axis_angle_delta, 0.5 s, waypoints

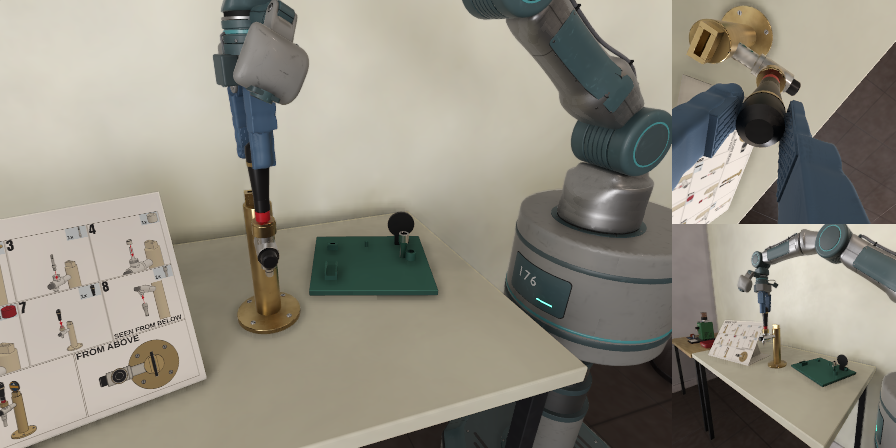R 724 -25 340, 0 1 -100, -22 98 1, 32. Base. Camera 823 519 497, -32 -84 -43, -93 36 -2

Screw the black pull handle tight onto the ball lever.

position: 0.1 0.0 0.0; rotation: -0.07 0.01 -1.00 3.5; gripper: 2.4
base: 0.0 0.0 0.0
